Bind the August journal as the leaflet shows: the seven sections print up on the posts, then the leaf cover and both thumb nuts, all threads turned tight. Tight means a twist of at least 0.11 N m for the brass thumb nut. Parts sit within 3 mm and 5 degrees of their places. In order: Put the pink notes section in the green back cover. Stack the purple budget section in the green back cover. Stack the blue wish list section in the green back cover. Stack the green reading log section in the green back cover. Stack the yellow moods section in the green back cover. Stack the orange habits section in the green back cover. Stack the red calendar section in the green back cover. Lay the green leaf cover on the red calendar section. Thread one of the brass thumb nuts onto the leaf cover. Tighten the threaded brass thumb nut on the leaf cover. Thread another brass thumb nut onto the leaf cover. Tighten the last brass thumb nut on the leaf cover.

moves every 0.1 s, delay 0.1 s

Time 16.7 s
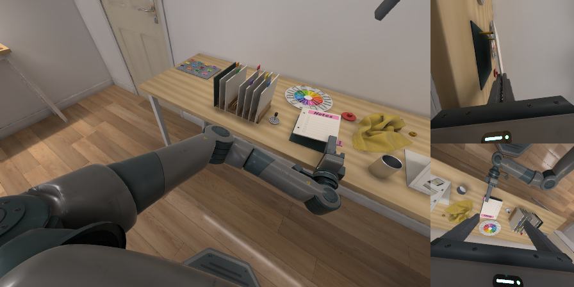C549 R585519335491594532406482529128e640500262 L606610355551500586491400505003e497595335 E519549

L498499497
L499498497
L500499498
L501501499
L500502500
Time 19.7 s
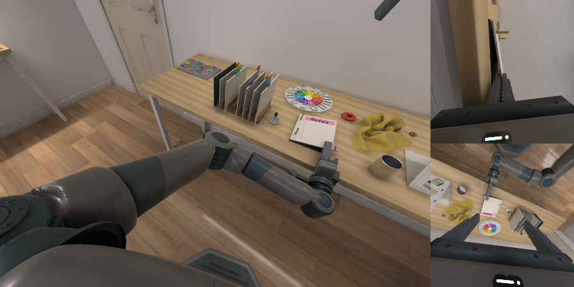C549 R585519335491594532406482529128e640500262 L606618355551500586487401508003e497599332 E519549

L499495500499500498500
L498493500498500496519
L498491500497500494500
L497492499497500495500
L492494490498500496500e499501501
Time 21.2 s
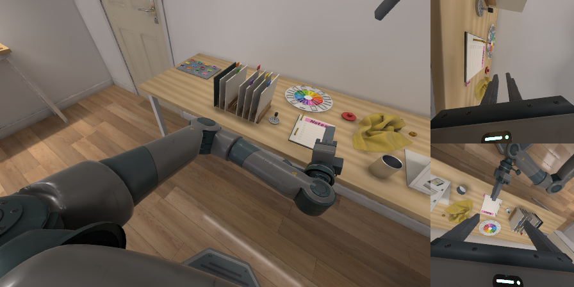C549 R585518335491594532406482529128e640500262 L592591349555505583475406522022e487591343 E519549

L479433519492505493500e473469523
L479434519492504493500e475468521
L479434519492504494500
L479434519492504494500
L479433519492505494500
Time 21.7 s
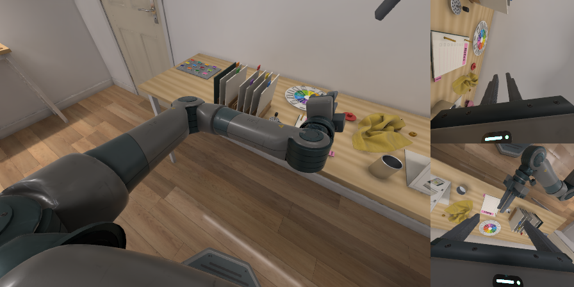C549 R585519335491594532406482529128e640500262 L585567356561509579469411534022e477578352 E519549

L479433519492505493500e474466515
L478433519492505493500
L479434519492504493500
L478434519492504493500
L479434518492504493500
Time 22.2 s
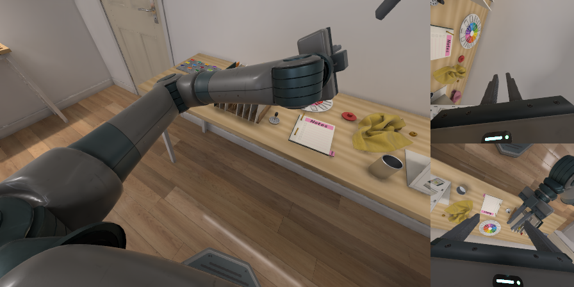C549 R585518335491594532406482529128e640500262 L577541364567513574465419546022e467564358 E519549

L478433519492505493500
L479433519492505493500
L477434519492505493500e479467505
L474437520491504492500
L470444521490503490500
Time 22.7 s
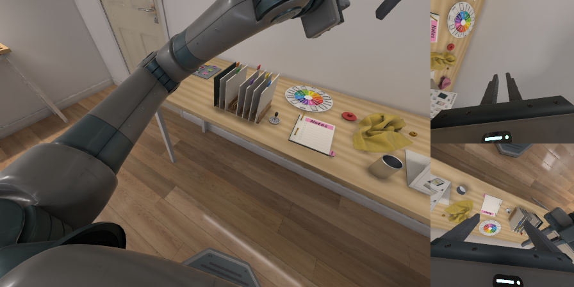C549 R585518335491594532406482529128e640500262 L568512373573515567461429559022e459551361 E519549

L465472520489501487500
L461503517488498485500
L463534512490496485500
L467552508492494486500
L471561504493494488500
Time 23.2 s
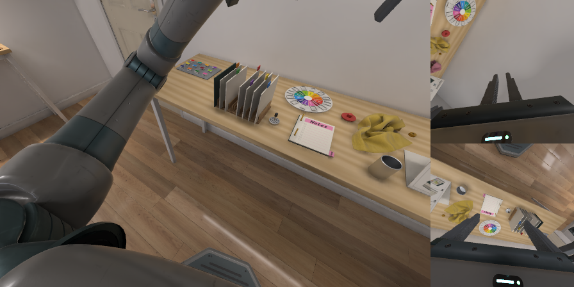C549 R585519335491594532406482529128e640501262 L555504381576513564451447569022e448554362 E519549

L473565502493493488500
L473565502494493489500
L474566501494493489500
L473566502494493489500
L473566502493493489500e472570467
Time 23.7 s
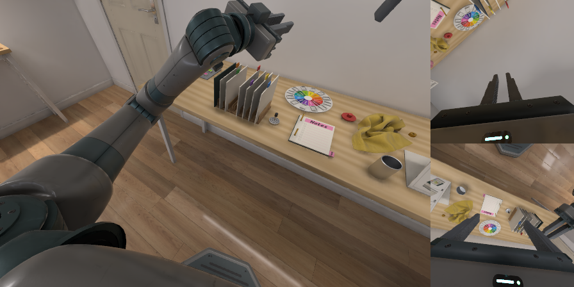C549 R585519335491594532406482529128e640501262 L544530383571506570437463568022e438584356 E519549

L473566502494493489500e471567463
L473566502494493489500e470565458
L474566501494493489500e471564452
L474566501494493489500e472561446
L474566501494493489500e473557442
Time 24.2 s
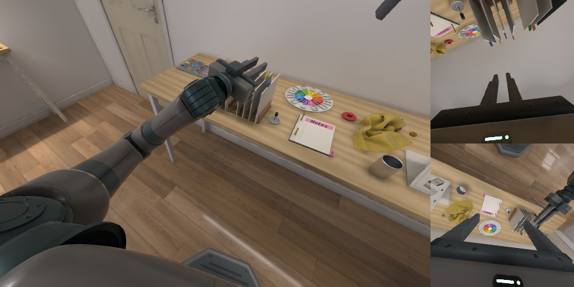C549 R585518335491594532406482529128e640500262 L533557384565502576426480564022e426611341 E519549

L474565502494494489500e474553439
L478561505494494490500e480545443
L483554509495495491500
L495537515497496494500
L504520519
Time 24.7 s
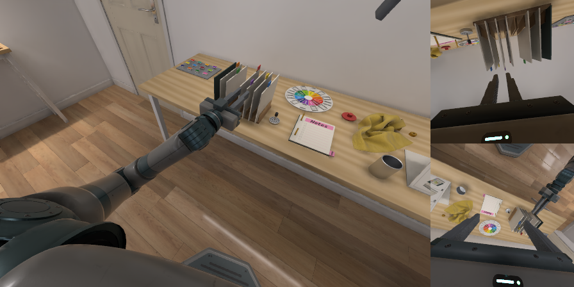C549 R585518335491594532406482529128e640500262 L524583386559500581419497558022e416631318 E519549

L507507516
hold
hold
hold
hold
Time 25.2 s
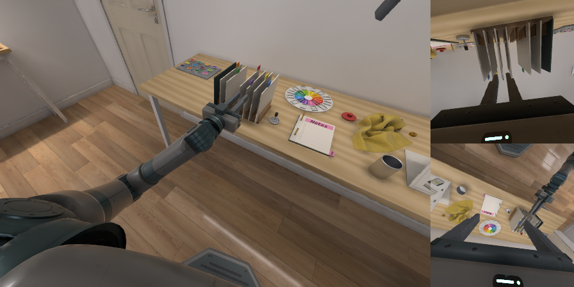C549 R585519335491594532406482529128e640500262 L525588391557499582418500557022e418634315 E519549

L500499499
hold
hold
L500499499
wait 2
L505499506
L511499514499500500500
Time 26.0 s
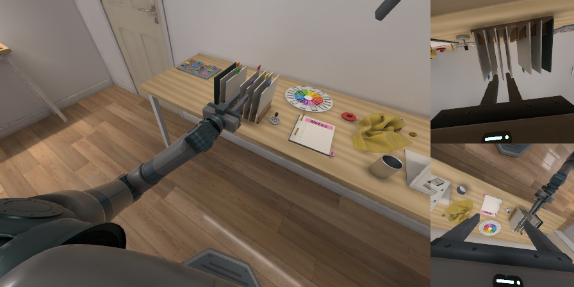C549 R585518335492594532406482529128e640500262 L525588391557499582418500557022e419634315 E519549

L516499521
L518499524
L516499523e515492515
L514498520
L509499513
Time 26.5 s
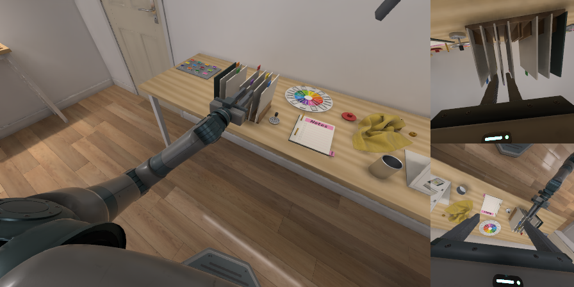C549 R585519335492594532406482529128e640500262 L532588400557500582418500557022e425632320 E519549

hold
hold
hold
L499498499500500500478
hold
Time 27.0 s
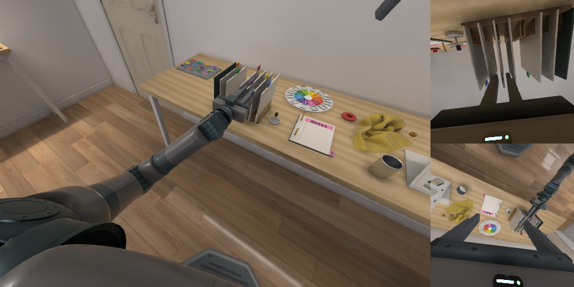C549 R585518335492594532406482529128e640500262 L534588403557500582418500557022e427631322 E519549

hold
hold
L500499499
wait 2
L498485497
L497470496
L496453494
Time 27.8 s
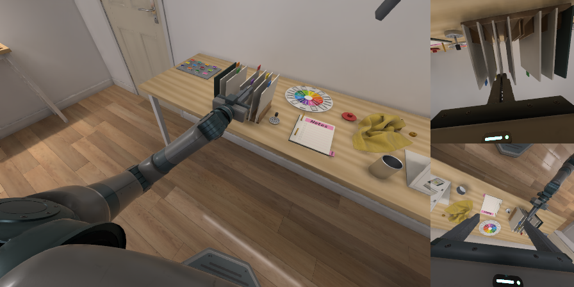C549 R585518335492594532406482529128e640500262 L533586402557501582418500557003e427631322 E519549

L495443494e505473530
L495434493e508466536
L494428494501501499500
L495426494
L495425494
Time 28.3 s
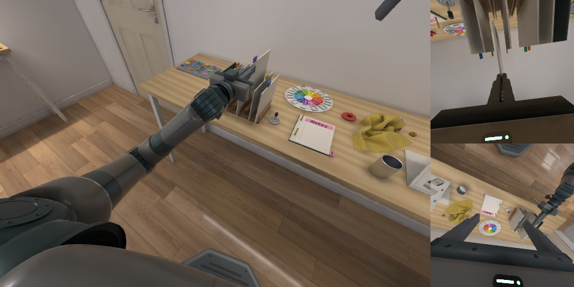C549 R585519335492594532406482529128e640500262 L532562400557500582418500557003e430619335 E519549

L496424493
L496424493e520447535
L497424492501500500500e521443533
L500431490502500502500e520444529
L513461482506501507500e518462518
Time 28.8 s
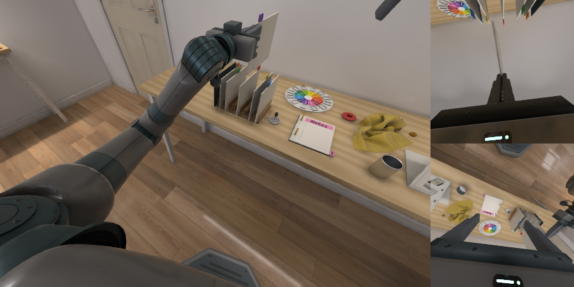C549 R585518335492594532406482529128e640500262 L530532398557500582418500557003e437599349 E519549

L527496474510502513500
L539525468512503518500
L544538465513503520500
L546544464513503521500
L546546464514503522500
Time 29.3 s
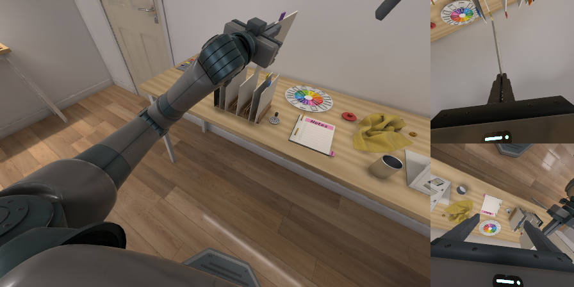C549 R585518335492594532406482529128e640500262 L543534387559501581422475558003e445591353 E519549

L546547464514504522500e520507495
L545547464514504522500
L545547464513504521500
L545547464513503521500
L546546464513503521500e532503493
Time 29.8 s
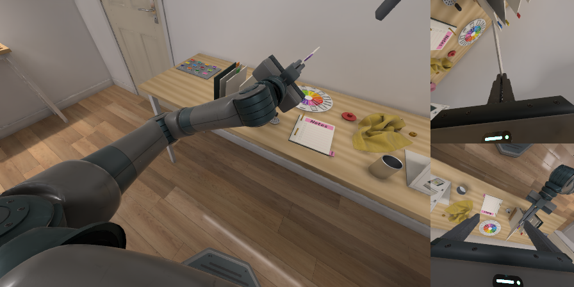C549 R585518335492594532406482529128e640500262 L562553373562504579437442552003e454595351 E519549

L546546465514503522500
L545546465514504522500
L545547464513504522500
L545546464513504521500e539500489
L545546465514503521500e542498487
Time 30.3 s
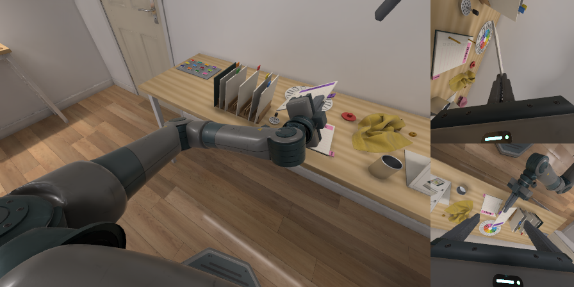C549 R585519335492594532406482529128e640500262 L581573359563508577461417541003e468596347 E519549

L544546468514502521500e543497485
L544546473515501520500
L541543484516497518500
L537539497517494514500
L528534510516492509500
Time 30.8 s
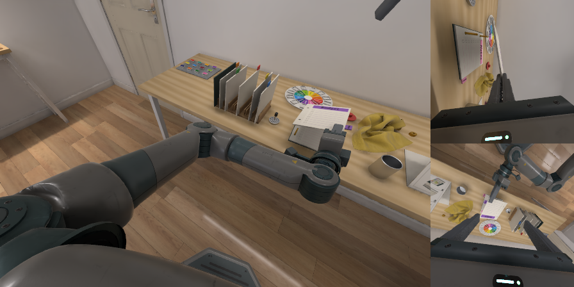C549 R585519335492594532406482529128e640500262 L600592349560509579486403522003e486596341 E519549

L519532518514491504500e524506482
L510531516509493502500
L504529509
L500520503502499500500
L499510500
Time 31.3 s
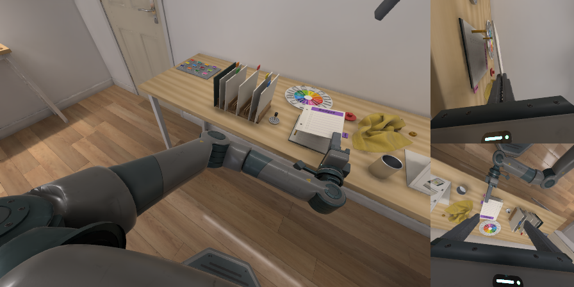C549 R585519335491594532406482529128e639500262 L607605354552500586491401506003e495599333 E519549

hold
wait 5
L498498500
hold
hold
hold
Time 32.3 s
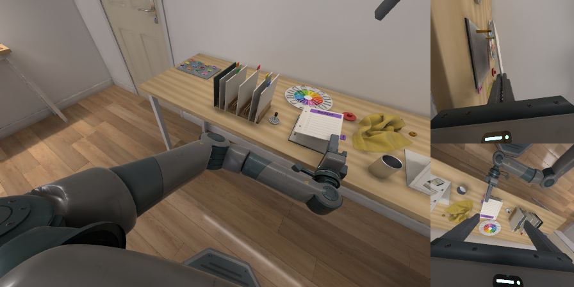C549 R585518335491594532406482529128e640500262 L606607354552500585491401506003e495601333 E519549

hold
L498501499
L497503500500499501500
L497505500
L498505499
L499505498
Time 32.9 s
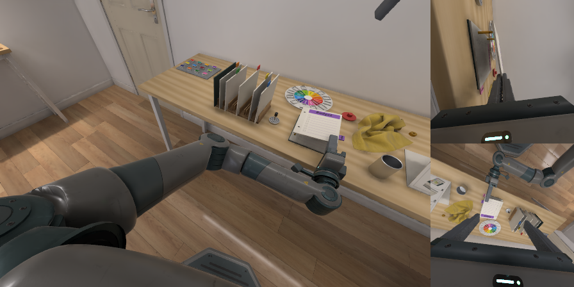C549 R585518335491594532406482529128e640500262 L606609355551500586491401506003e495601333 E519549

hold
L500501499
L500500500
L500500501
L499500501
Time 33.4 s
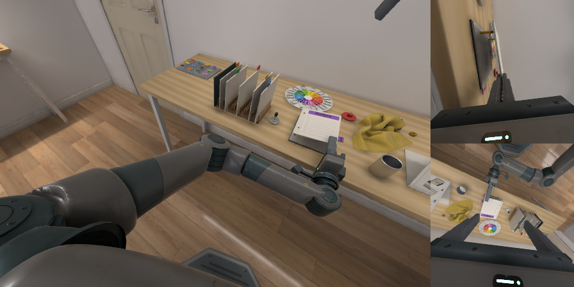C549 R585518335491594532406482529128e640500262 L606610354551500586492400505003e495602332 E519549

L498500501
L497499500
hold
L497498498
L498498498
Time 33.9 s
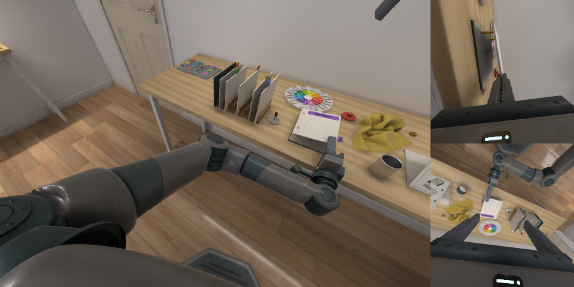C549 R585519335491594532406482529128e640500262 L606610355552501586491401506003e494602332 E519549

L499499498
L500499498
L500501499
L500502499
L500503500
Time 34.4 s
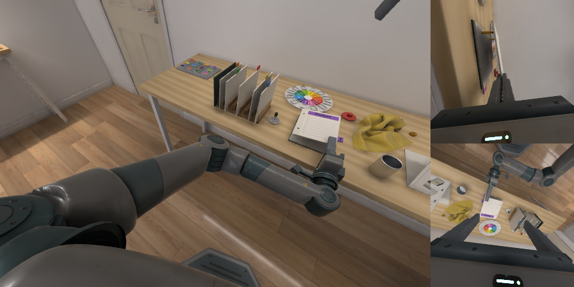C549 R585518335491594532406482529128e640500262 L606611354551501586492401506003e495602332 E519549

L500503501
L499502501
L498502500
L497501499
hold
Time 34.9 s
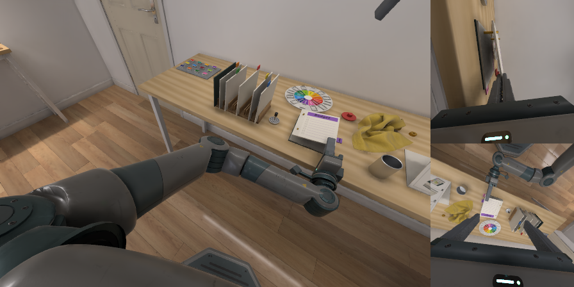C549 R585518335491594532406482529128e640500262 L606612355551501586491401506003e494603331 E519549

L498499498
L499499499
hold
L499500500
L499502500
L499504500
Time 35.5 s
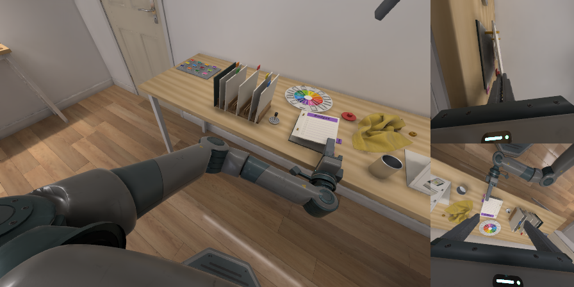C549 R585518335491594532406482529128e640500262 L606613354551501586491401506003e494603331 E519549

L499505500
L499505499
L499505499
L499505499
L499505499
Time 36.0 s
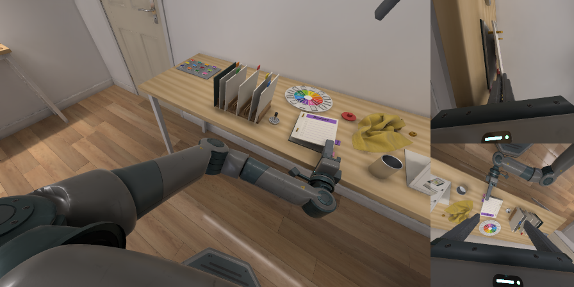C549 R585518335491594532406482529128e640500262 L606615355551501586491401506003e494605331 E519549

L499504499e501500499
L498504499500500499500e501500499
L498502500500500498500
hold
hold
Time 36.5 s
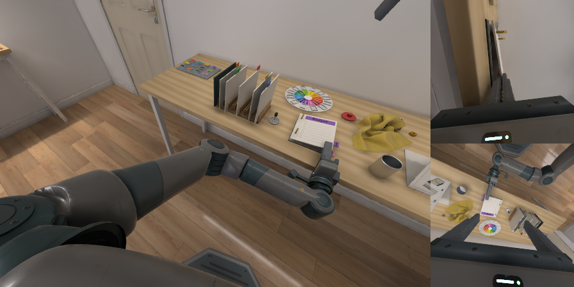C549 R585519335491594532406482529128e640500262 L606617354551500586491401506003e494605330 E519549

hold
L498496500498500498500
L498493500497500496519
L498491500497500495500
L497493498497500495500
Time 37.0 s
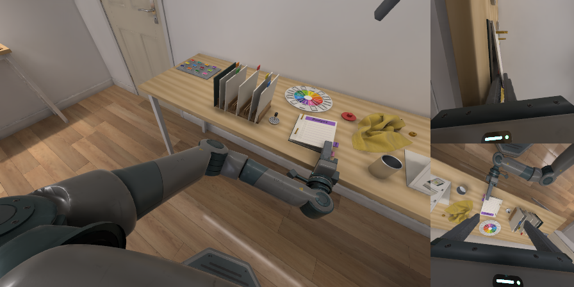C549 R585519335491594532406482529128e640500262 L606617355552500586489401507008e493605330 E519549

L492494489
L486495479
L480489469499500499500e495506499
L475479466499500498500e494503502
L475463478497502497500e490493512
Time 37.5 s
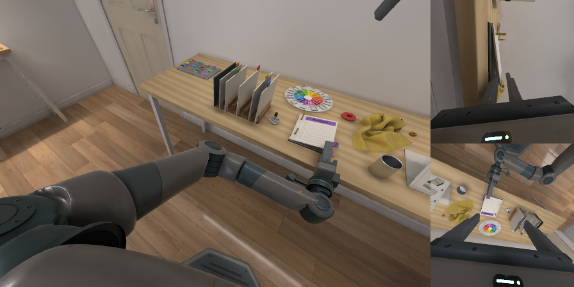C549 R585519335491594532406482529128e640500262 L602615349552501585484402511022e492607330 E519549

L476448494494503495500e484484521
L478437508492505494500e480476528
L480433515491506493500e478472530
L481431517491506493500e478470530
L481431518491506493500e478469528
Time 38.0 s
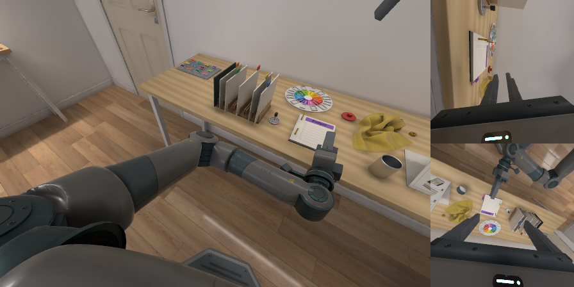C549 R585519335491594532406482529128e640500262 L593595347556505583479404520022e486601338 E519549

L481430518491506493500e478469526
L481430518492506492500e477468525
L481430518492507492500
L480431518491507492500
L480431518491506493500
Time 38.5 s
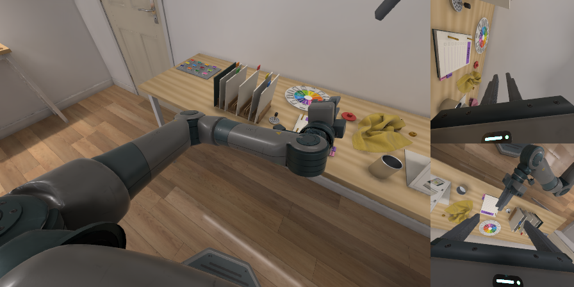C549 R585519335491594532406482529128e640500262 L586567354564509576472410534022e477588349 E519549

L481431517491506493500
L481431518491506493500e480463517
L481431517491507493500
L480430518491507492500
L480430517491507492500
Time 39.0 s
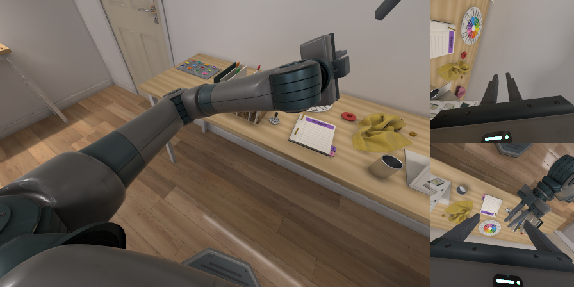C549 R585519335491594532406482529128e640500262 L579540362572513568468419549022e469573356 E519549

L480430518491506492500
L480430518491506493500
L479431518490506493500
L477434518490506492500
L472449518488504488500
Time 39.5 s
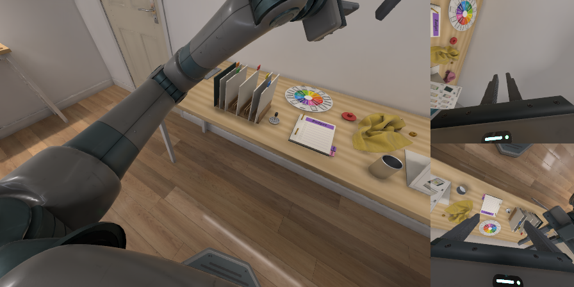C549 R585518335491594532406482529128e640500262 L572512370579514560466430562022e463558360 E519549

L467470517487502485500
L467505514487498485500
L469535509489494486500
L473556504490492487500
L476565501492491488500
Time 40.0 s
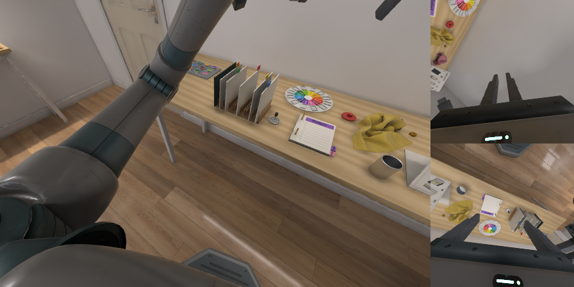C549 R585518335491594532406482529128e640500262 L560504376582510556456449573022e456562360 E519549

L478568499492491489500
L478569499493491489500
L478569498492490489500
L478570498492490490500
L478570498492491490500
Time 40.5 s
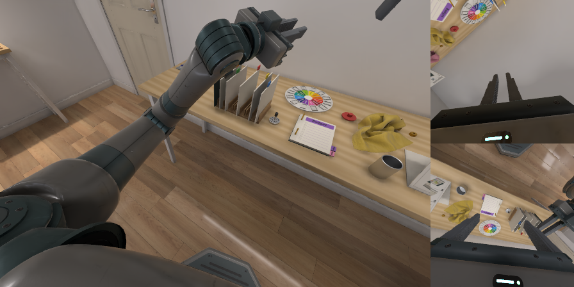C549 R585518335491594532406482529128e640500262 L551532377575504566439466572022e449593352 E519549

L478570499493491490500
L477570499493491490500e477569446
L477570499493490490500e477565442
L477570499493490489500e477561437
L478569499493491489500
